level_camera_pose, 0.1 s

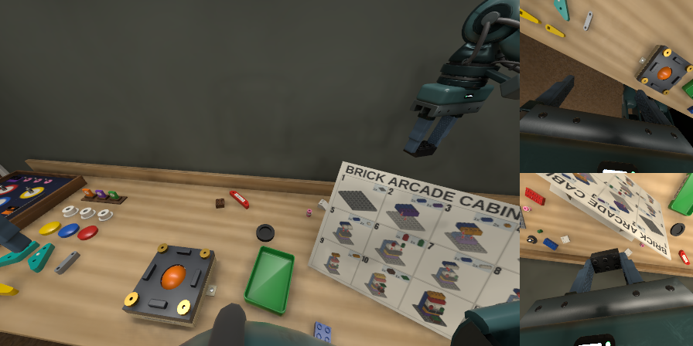R 358 181 350, 1 100 0, -97 1 -24, 46. L -435 250 147, 1 100 1, 99 -1 14, 110. Base. Camera 1352, 0 59 80, 100 0 0
R590545337501600500403501476046 L391563287501600501599499514110 B500500500

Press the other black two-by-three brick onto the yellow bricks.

R603545336501600500402501481036
